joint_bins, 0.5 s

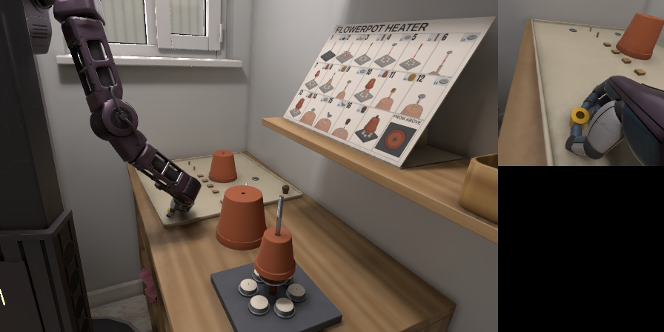R joints -19 10 52 45 87 -59 -82, 152 -341 789, 15 47 -87, 96 -29 1, 10, tips 14 23 91, 15 53 92, 6 37 56, -8 33 51, -18 33 46. Torso joints 917. Base. Camera -762 -467 1319, 92 -13 -37, -12 -99 5

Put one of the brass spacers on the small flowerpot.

105 114 128 186 122 128 170 0 128 128 128 128 128 128 128 128 126 128 129 127 128 129 126 128 128 128 128
